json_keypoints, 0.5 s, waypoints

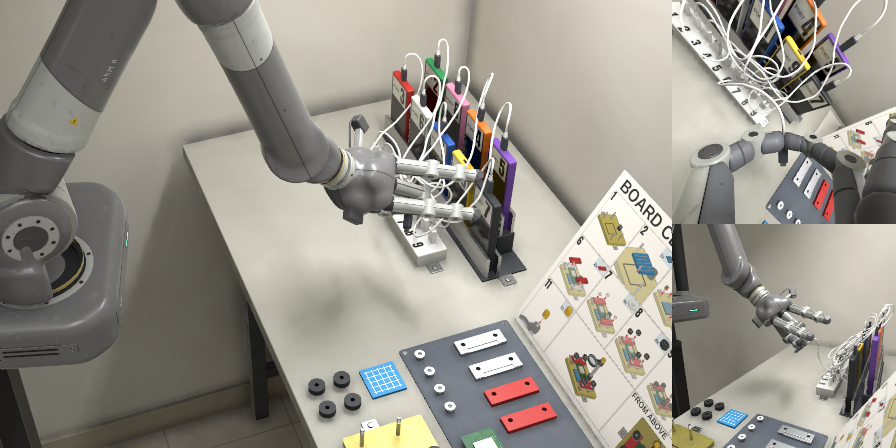R 591 209 161, 66 29 -70, 73 -45 51, 0, tips 0 -11 158, 30 126 156, 0 7 160, -30 125 156. Base. Camera 361 -1024 1251, 7 74 -67, 100 -9 1
{"arm": {"points": [511.7, 174.6, 244.2, 583.3, 213.8, 155.7, 598.0, 204.7, 165.8], "thumb": [0.0, -11.4, 157.7], "index": [30.3, 126.0, 155.7], "middle": [0.0, 7.5, 160.4], "ring": [-30.3, 125.5, 156.3]}, "base": [0.0, 0.0, 0.000]}

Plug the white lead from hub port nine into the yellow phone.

{"arm": {"points": [551.4, 244.1, 254.3, 651.6, 292.8, 208.6, 660.8, 275.9, 215.3], "thumb": [0.0, 3.2, 148.1], "index": [30.3, 126.4, 155.8], "middle": [0.0, -16.7, 142.8], "ring": [-30.3, 126.4, 155.6]}}
